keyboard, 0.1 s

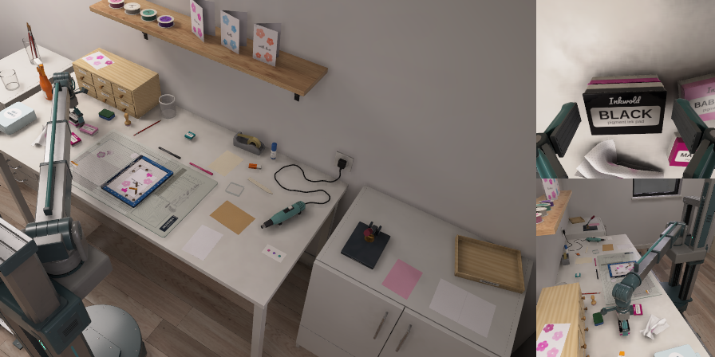R -890 1511 1831, 0 100 0, 80 0 -60, 96. Base. Camera 2303, 4 72 69, 100 -6 0

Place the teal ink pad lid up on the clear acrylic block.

> d1 r11
